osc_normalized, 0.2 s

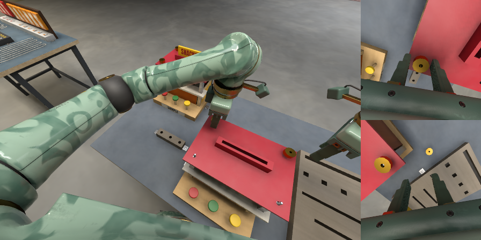R 366 -320 245, 1 0 -100, 69 -72 0, 40. L 434 -47 226, 0 0 -100, -98 20 0, 37. Base. Camera 147 14 584, 59 12 -80, 19 -98 0

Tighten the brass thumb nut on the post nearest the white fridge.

[0.000, 0.000, 0.000, 0.000, 0.000, 0.000, 0.27, 0.000, 0.002, 0.002, 0.000, 0.000, 0.097, 0.33, 0.000, 0.000, 0.000]
